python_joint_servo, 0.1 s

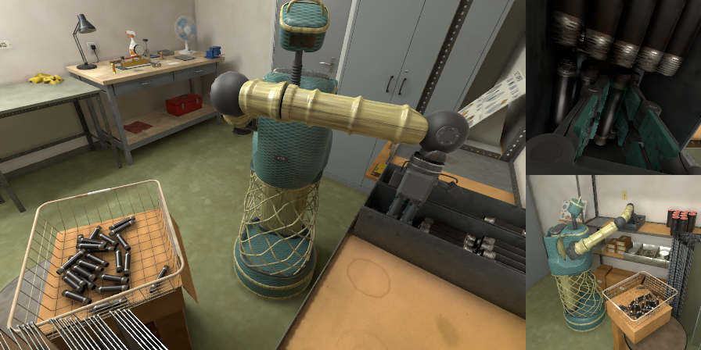R joints 119 -10 87 75 105 94 14, 653 352 1154, 23 -10 -97, 91 -34 25, 21. Torso joints 571. Base. Camera 1150 142 1587, -79 -18 -58, -26 96 6
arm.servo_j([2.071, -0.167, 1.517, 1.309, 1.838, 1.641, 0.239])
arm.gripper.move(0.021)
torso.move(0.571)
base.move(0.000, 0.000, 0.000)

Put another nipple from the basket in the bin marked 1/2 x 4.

arm.servo_j([2.066, -0.163, 1.512, 1.299, 1.833, 1.639, 0.225])
arm.gripper.move(0.000)
